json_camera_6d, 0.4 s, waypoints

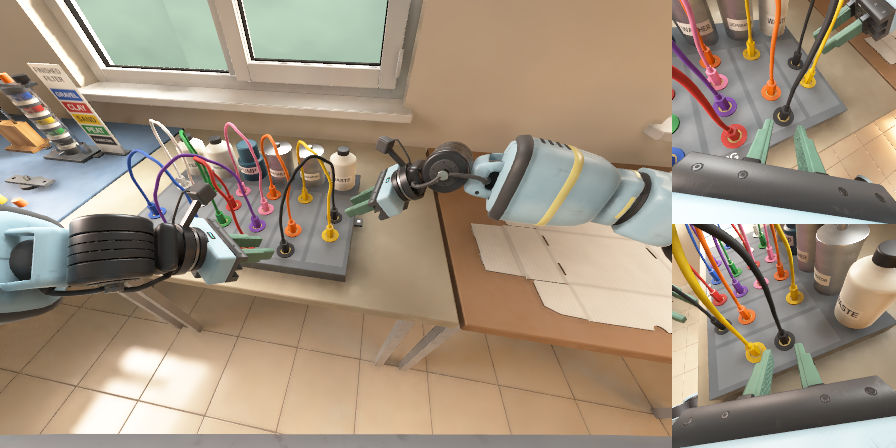R 42 -41 511, -69 26 68, 35 -70 62, 30. L -146 46 433, 50 8 86, 71 53 -46, 30. Base. Head 0 48. Camera 440, 0 -67 -74
{"right": {"position": [0.042, -0.041, 0.511], "rotation": [-0.633, -0.669, -0.389, 0.352, -0.697, 0.625], "gripper": 0.030}, "left": {"position": [-0.146, 0.046, 0.433], "rotation": [0.491, -0.844, -0.213, 0.711, 0.530, -0.462], "gripper": 0.030}, "base": [0.000, 0.000, 0.000], "head": [0.001, 0.837]}

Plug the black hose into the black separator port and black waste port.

{"right": {"position": [0.077, -0.086, 0.441], "rotation": [-0.633, -0.670, -0.386, 0.357, -0.696, 0.622], "gripper": 0.060}, "left": {"position": [-0.172, 0.011, 0.353], "rotation": [0.493, -0.844, -0.213, 0.711, 0.532, -0.460], "gripper": 0.060}, "base": [0.000, 0.000, 0.000], "head": [0.005, 0.821]}
